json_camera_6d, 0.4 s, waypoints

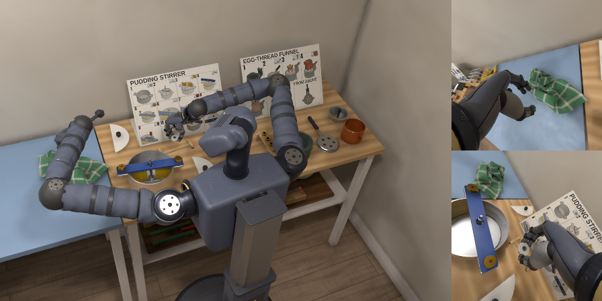R -208 -57 1908, -5 69 72, -85 -41 33, 24, tips 15 26 124, 24 65 125, 6 64 125, -11 43 56, -22 42 51. L -583 -4 1784, -6 69 72, 83 43 -35, 35, tips 15 -22 124, 24 -72 125, 6 -72 125, -10 -40 66, -21 -40 59. Base. Camera 1520, 6 -69 -72
{"right": {"position": [-0.208, -0.057, 1.908], "rotation": [-0.525, 0.594, -0.610, -0.850, -0.410, 0.331], "gripper": 0.024, "thumb": [0.015, 0.026, 0.124], "index": [0.024, 0.065, 0.125], "middle": [0.006, 0.064, 0.125], "ring": [-0.011, 0.043, 0.056], "little": [-0.022, 0.042, 0.051]}, "left": {"position": [-0.583, -0.004, 1.784], "rotation": [0.547, -0.583, 0.601, 0.835, 0.428, -0.346], "gripper": 0.035, "thumb": [0.015, -0.022, 0.124], "index": [0.024, -0.072, 0.125], "middle": [0.006, -0.072, 0.125], "ring": [-0.010, -0.040, 0.066], "little": [-0.021, -0.040, 0.059]}, "base": [0.000, 0.000, 0.000]}

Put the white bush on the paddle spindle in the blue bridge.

{"right": {"position": [-0.297, 0.009, 1.844], "rotation": [-0.375, 0.653, -0.658, -0.925, -0.306, 0.223], "gripper": 0.009, "thumb": [0.017, 0.036, 0.122], "index": [0.023, 0.058, 0.123], "middle": [0.006, 0.061, 0.124], "ring": [-0.011, 0.043, 0.056], "little": [-0.022, 0.042, 0.051]}, "left": {"position": [-0.583, -0.005, 1.784], "rotation": [0.548, -0.583, 0.600, 0.835, 0.428, -0.346], "gripper": 0.035, "thumb": [0.015, -0.022, 0.124], "index": [0.024, -0.072, 0.125], "middle": [0.006, -0.072, 0.125], "ring": [-0.010, -0.040, 0.066], "little": [-0.021, -0.040, 0.059]}, "base": [0.000, 0.000, 0.000]}
